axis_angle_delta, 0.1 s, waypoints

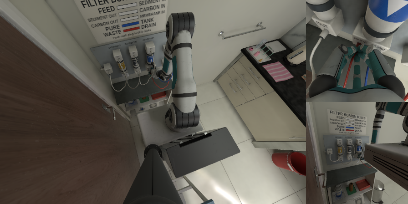R 614 -13 183, 75 28 -60, -21 -76 -61, 9, tips 0 -11 147, 12 -3 147, 5 9 146, -9 13 149, -14 -6 148. Base. Camera -5 169 1013, 34 -11 -93, -31 -95 0

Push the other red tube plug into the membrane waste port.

position: 0.0 0.1 0.0; rotation: 0.34 -0.94 0.03 0.6; gripper: 0.0; thumb: 0.0 0.0 0.0; index: -0.1 0.0 0.0; middle: 0.1 0.0 0.0; ring: 0.6 -0.8 -0.4; little: 0.7 0.2 -0.3
base: 0.0 0.0 0.0
